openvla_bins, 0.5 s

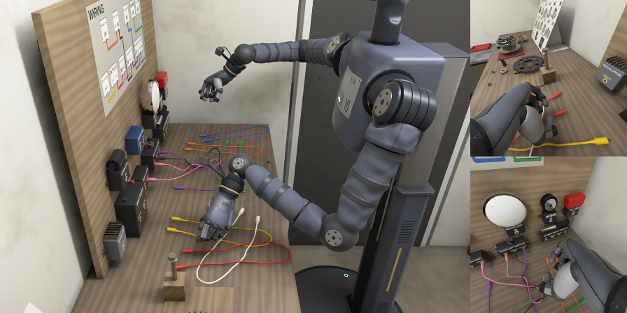R -101 -200 1415, -25 97 2, -71 -20 67, 10, tips 18 29 107, 18 65 108, 6 43 75, -10 40 66, -21 39 60. L -100 216 1050, -52 72 47, 3 -53 85, 10, tips 17 -29 107, 18 -65 108, 6 -43 74, -10 -40 66, -22 -39 60. Base. Camera 781, 1 -86 -51

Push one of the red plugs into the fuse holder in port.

128 128 128 127 127 129 29 128 128 128 128 128 128 128 128 128 128 128 128 128 128 128 127 136 132 123 120 124 26 128 128 128 128 128 128 128 128 128 128 128 128 128 128 128 128 128 128
